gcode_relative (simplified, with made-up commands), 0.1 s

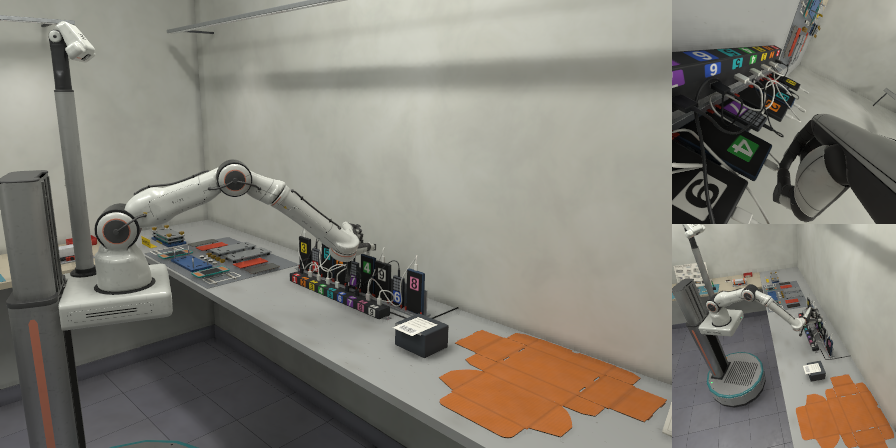R 909 151 980, 91 36 -20, -37 93 -1, 0, tips 24 56 155, 27 73 157, 9 64 88, -14 61 79, -32 60 72. Base. Camera 148 -1640 1538, 32 92 -24, 94 -33 -1

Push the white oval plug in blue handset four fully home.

G91 G1 X-0.1 Y0.1 Z-3.0
M100 (thumb) 0.0 -1.0 0.1
M100 (index) 0.0 1.0 0.0
